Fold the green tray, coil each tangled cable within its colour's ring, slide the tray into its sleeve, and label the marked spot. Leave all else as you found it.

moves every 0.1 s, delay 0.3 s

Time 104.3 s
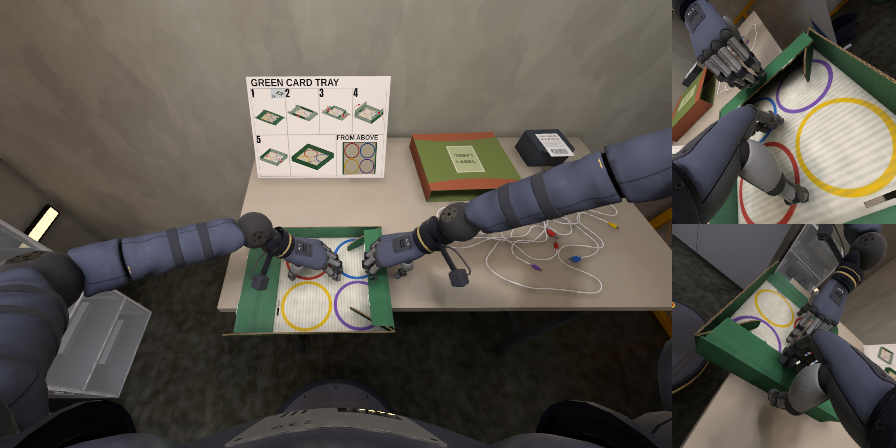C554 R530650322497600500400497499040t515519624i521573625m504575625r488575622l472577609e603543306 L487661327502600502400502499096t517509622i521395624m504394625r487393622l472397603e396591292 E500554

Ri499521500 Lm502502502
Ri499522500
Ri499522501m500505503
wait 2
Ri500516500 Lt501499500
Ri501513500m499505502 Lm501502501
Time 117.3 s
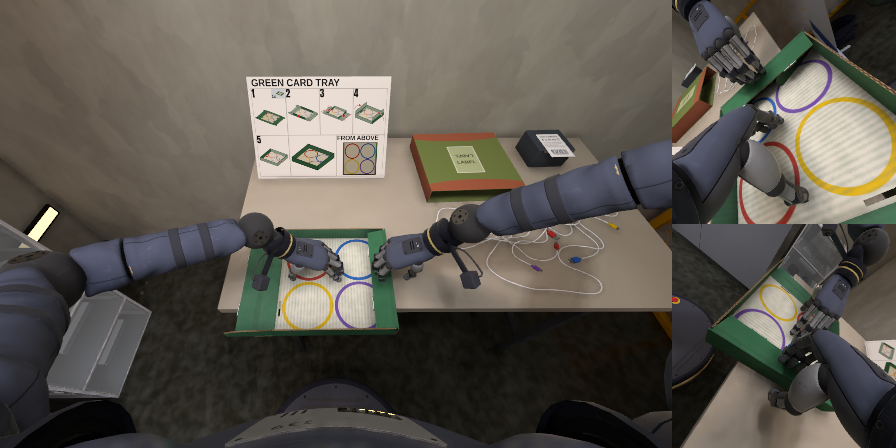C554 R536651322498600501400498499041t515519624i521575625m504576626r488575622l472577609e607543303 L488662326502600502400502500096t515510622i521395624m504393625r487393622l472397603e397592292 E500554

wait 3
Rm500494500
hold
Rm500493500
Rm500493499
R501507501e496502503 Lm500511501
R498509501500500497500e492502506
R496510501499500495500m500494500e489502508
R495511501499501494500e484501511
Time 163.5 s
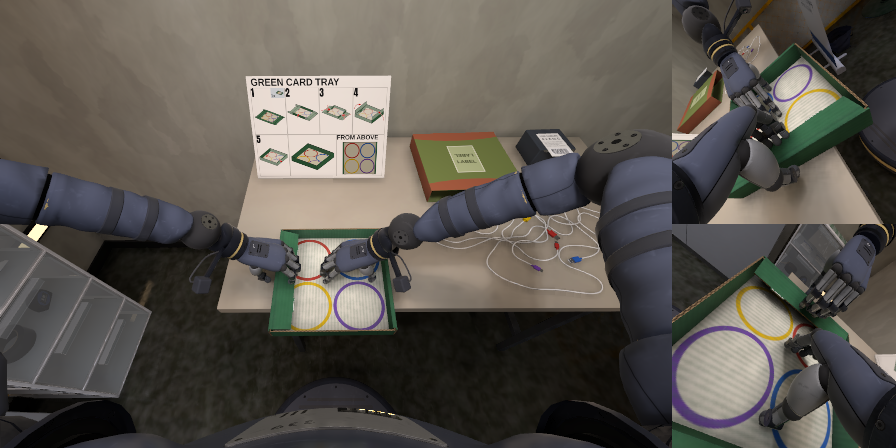C554 R509661325498600502400498500096t516491623i521606624m504607625r488607621l472604603e589558313 L467654321504600500400504500039t515481624i521425625m504429623r488425622l473423609e395546305 E500554

Lm500493503
Lm500493503
L498504500499500502500t500495500i500505500m500502502r500506500l500505500e503501502
L499505500499500506500m500504501e509498506
L501506500499500510500i500505500r500506500l500505500e514497509
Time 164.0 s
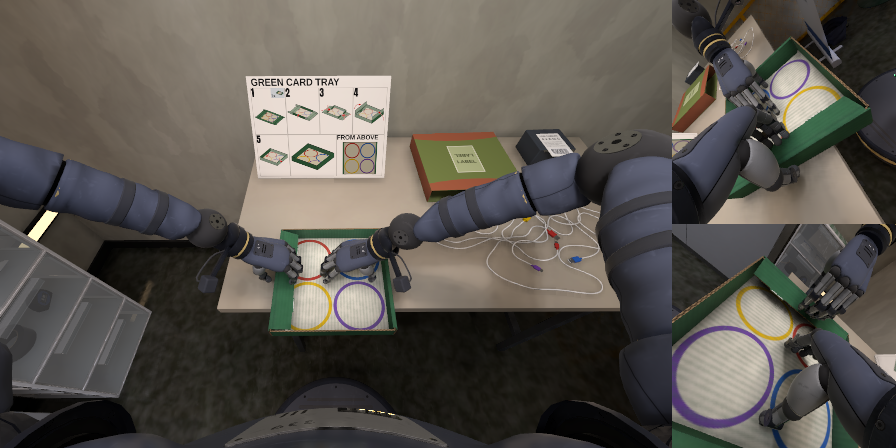C554 R509661325498600502400498500096t516491623i521606624m504607625r488607621l472604603e589558313 L467654322501600501400501500040t515481624i521425625m504427624r488425622l473423609e396544306 E500554

L501506500499500512500t500496500i500505500m500506500r500504500l500505500e518495511
Rm500497502 L501506500499499515500t500496500m500505500e523495513
L501507501499499516500t500498500i500502500m500501500l500502500e528493515
L500509501499499515500t502479494i500511497m500505499r500503500l500503500e528495514
L499511501500500511500t504467487i500517494m500507497e523500511
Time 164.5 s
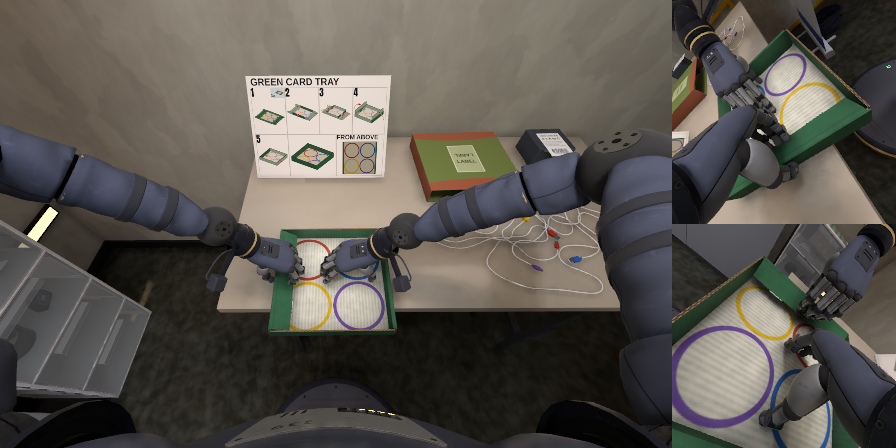C554 R509661325498600502400498500096t516491623i521606624m504607625r488607621l472604603e589558313 L467654321490599501401490501031t515476624i521431625m504430625r488432622l472429609e400543309 E500554

L499512501500500506500t503472490i500513496m500505498e509507505
Rm501497502 L500511501t503472490i499514496m500506499r500503500l500503500e502510502
L501508501t503473490e501509501
Lt503470489m500503500
Lt503473490i500509497m500501500
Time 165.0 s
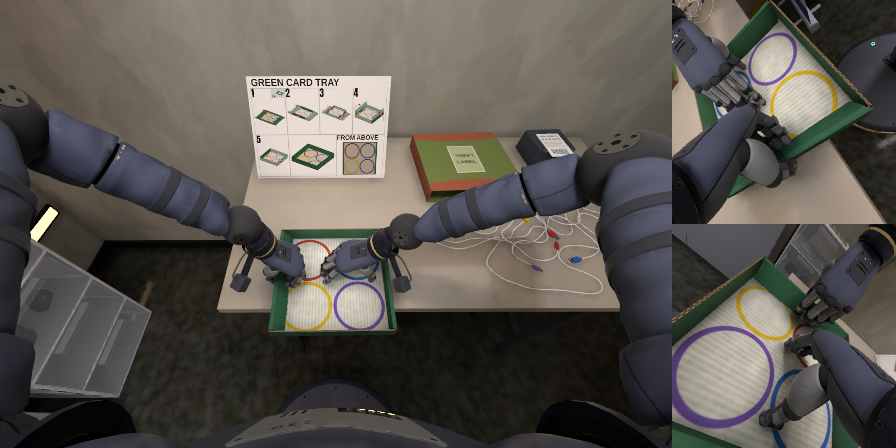C554 R509661325498600502400498500096t516491622i521606624m504606625r488607621l472604603e589559313 L467657321469595501405469500019t515471623i521438624m504436623r488435622l472433609e411542314 E500554

Lt502480494i500504498m500499500
Lt502487497i500501500m500497501
Rm501498502 Lt502485496i500502500m500498501
L498506501t504468488i500511497m500503499
L496506501500500499500t504463484i499514495m500506498e490510496
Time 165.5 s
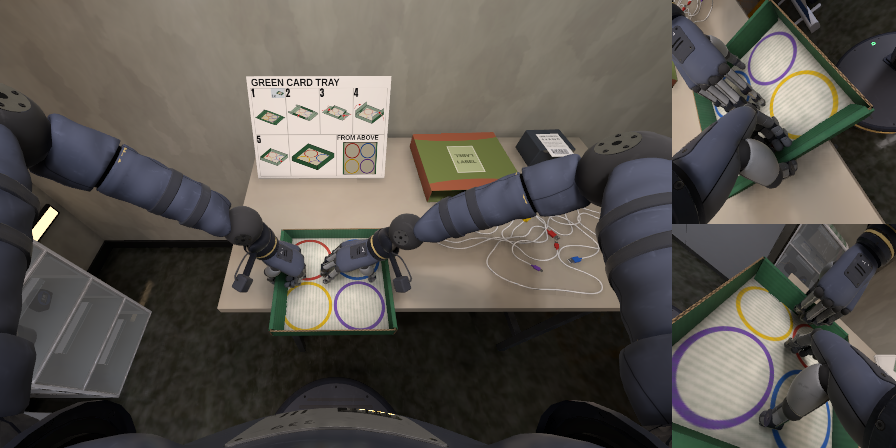C554 R509661325497600502400497500096t516491622i521606624m504606625r488607621l472604603e589559313 L468658322470595501405470500019t515473624i521440623m504438623r488438622l472436609e411543314 E500554

Rm501498501 L494506501500500498500t505460483i499517494m501508498r500502500l500502500e486512494
L493507501499500498500t505460482i499518493e487511494
Li499520492m501509497l500502500e493507497
Lt505460480r500506498
hold
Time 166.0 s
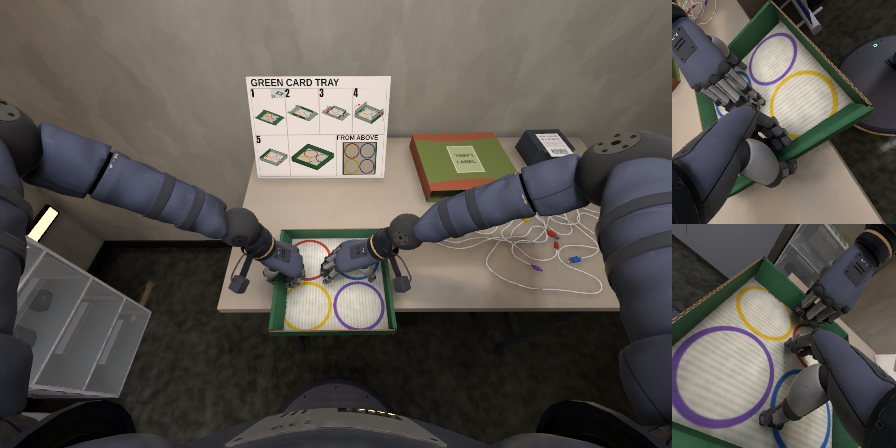C554 R509661325498600502400498500096t516491623i521606624m504606625r488607621l472604603e589559313 L467658322473596501404473500018t515471624i521438624m504436624r488439622l472437609e407545313 E500554

Lt506459479i501520492m500510497r501507497
Lt507458478i501521491m500510496
Rm502497502
Lt507456476
hold
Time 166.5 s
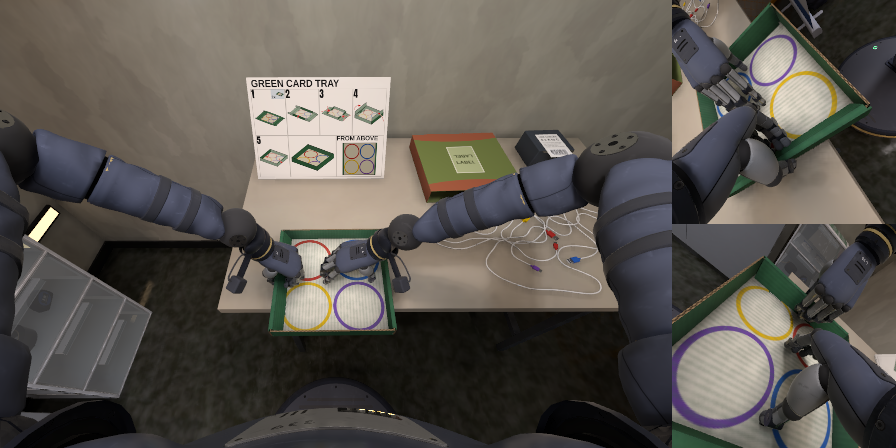C554 R509662325498600502400498500096t516491623i521606624m504607625r488607621l472604603e589559314 L467659322474597501403474500017t514470624i519439624m504437624r488440621l472438609e405547312 E500554

Lt507455475i502522491m501511496
Lt508454474i502523490
hold
Lt508453472i502524489
Rm501497502 Lt505451471
Lt506451470m500510496
Lt507450469i501524489
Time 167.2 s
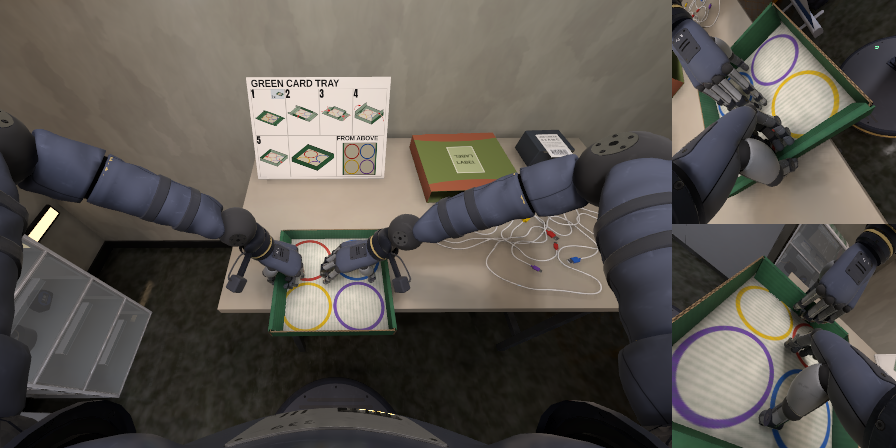C554 R509662325498600502400498500096t516491623i521606624m505607625r488607621l472604603e588559313 L467658322474597501403474500016t517471624i524440624m504439623r488442621l472438609e404547311 E500554

hold
Lt508449467i502524488m500511495r500505498
hold
hold
hold
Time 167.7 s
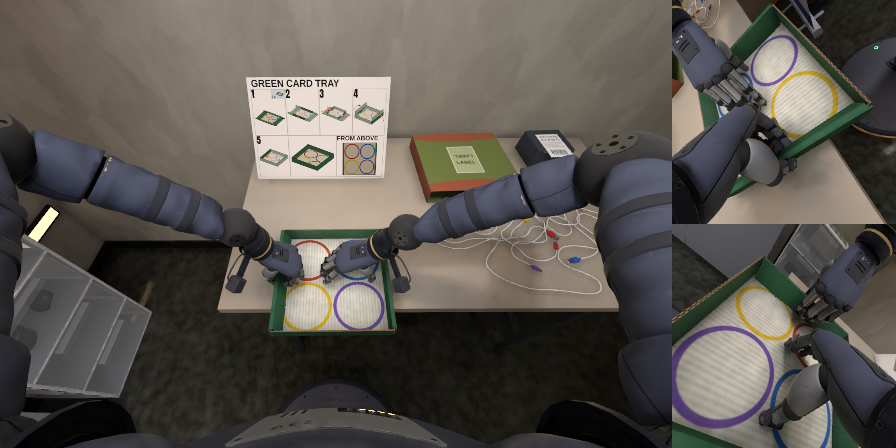C554 R509662325498600502400498500096t516491623i521606624m504607625r488607621l472604603e589559313 L467658322474597501403474500015t516470624i521441624m504439623r488442620l472438609e404547311 E500554

L496508499499500502500
hold
Lt507452469m501509497
Rm500497502
Lt506457471i498520490
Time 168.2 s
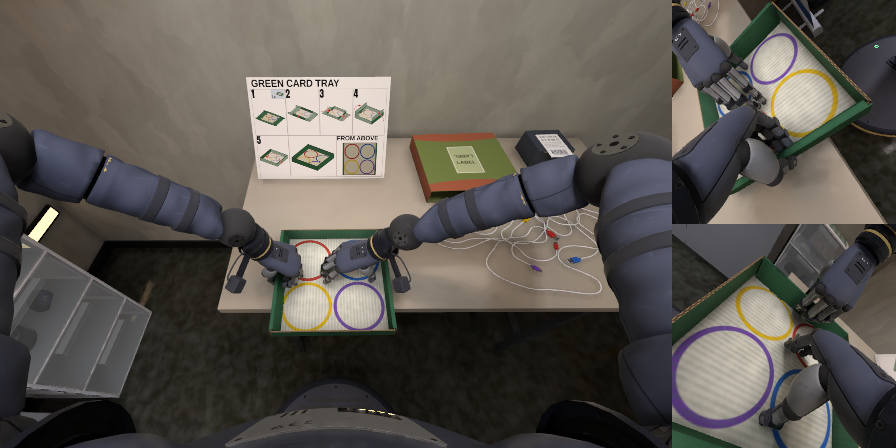C554 R509662325498600502400498500096t516491623i521606624m504607625r488607621l472604603e589559313 L466659322474596501404474500009t516466622i522443623m504441622r488443620l472438609e404547311 E500554

hold
hold
hold
hold
L502506501
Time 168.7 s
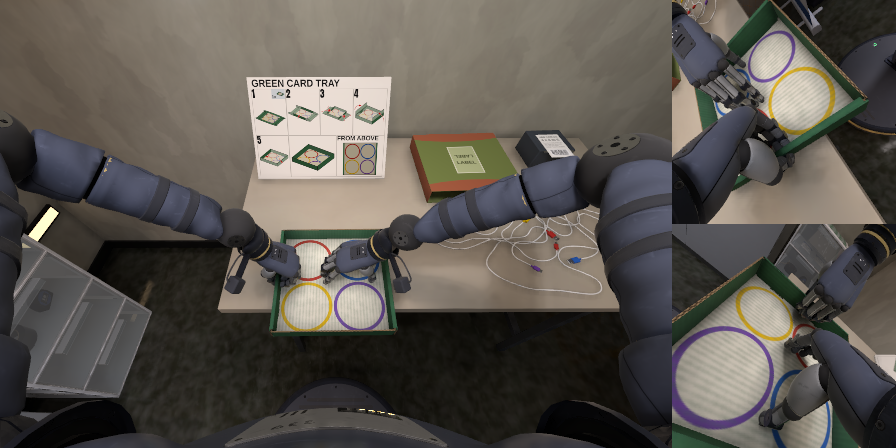C554 R509662325498600502400498500096t516490622i521606624m504606625r488607621l472604603e590560313 L465659322473596501404473500004t515463621i519444622m504443622r488444619l472438609e405547312 E500554

hold
Rm501498501
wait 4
L502504501e498506499
L502502501e496506498
L502500501e495507497
Rm501498502 L502499501e495506497
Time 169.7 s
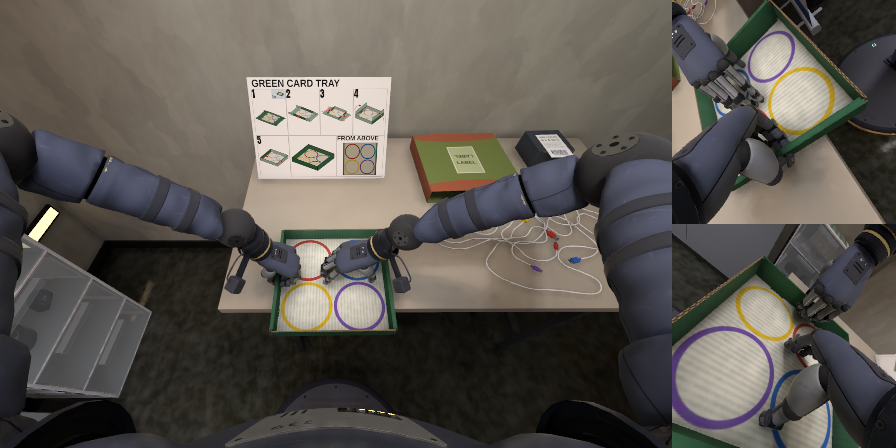C554 R509662325498600502400498500096t516490622i521606624m504606625r488607621l472604603e589559313 L466659322473596501404473500004t515463621i519444622m504443622r488444619l472438609e405547312 E500554

Rm501499502
Lt507458472i501522489r501504499
Rt500502500
Rm500499502
hold
